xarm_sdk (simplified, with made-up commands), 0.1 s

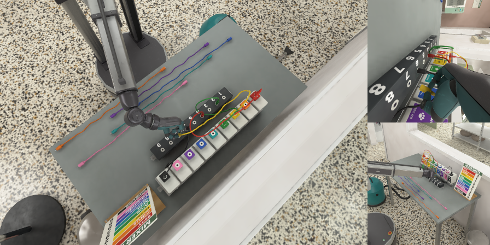R 868 -143 89, 80 3 -60, -3 100 0, 0, tips 18 35 105, 19 57 103, 7 33 70, -8 29 64, -17 31 56. Base. Camera 1008 -258 948, -20 18 -96, 61 79 2
arm.set_servo_cartesian([867.7, -143.4, 88.6, 179.7, 53.0, -178.3])
arm.set_gripper_position(0)
arm.move_thumb(18.2, 35.3, 105.4)
arm.move_index(19.0, 57.2, 103.4)
arm.move_middle(7.3, 32.5, 69.6)
arm.move_ring(-7.7, 28.8, 64.3)
arm.move_little(-16.5, 30.7, 56.2)
base.move(0.0, 0.0, 0.0)

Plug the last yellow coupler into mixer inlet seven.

arm.set_servo_cartesian([867.6, -143.3, 88.5, 179.6, 53.0, -178.5])
arm.move_thumb(18.3, 43.3, 100.3)
arm.move_index(20.1, 50.0, 99.3)
arm.move_middle(7.3, 32.5, 69.9)
arm.move_ring(-8.2, 28.3, 63.0)
arm.move_little(-15.9, 30.6, 57.0)
base.move(0.1, 0.0, 0.0)
